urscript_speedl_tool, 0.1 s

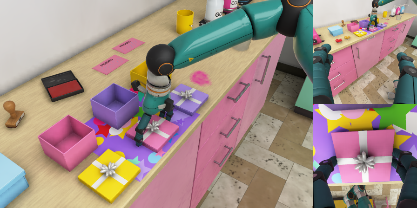R -10 564 559, -10 99 7, 59 0 81, 105, tips 0 -62 145, 12 60 146, -12 60 146. L 74 361 -112, -24 26 93, 97 7 23, 126, tips 0 75 145, 12 -74 147, -12 -74 147. Camera 584, 0 65 76, 100 0 0

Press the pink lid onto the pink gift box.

speedl(in_tool([0.007, -0.020, -0.047, 0.00, 0.00, 0.00]), a=5) # right
rq_move(74) # right
set_thumb([0.000, 0.045, 0.015]) # right
set_index([0.000, -0.082, 0.017]) # right
set_middle([0.000, -0.082, 0.017]) # right
speedl(in_tool([0.000, 0.000, 0.000, 0.00, 0.00, 0.00]), a=5) # left
rq_move(0) # left
set_thumb([0.000, 0.000, 0.000]) # left
set_index([0.000, 0.000, 0.000]) # left
set_middle([0.000, 0.000, 0.000]) # left
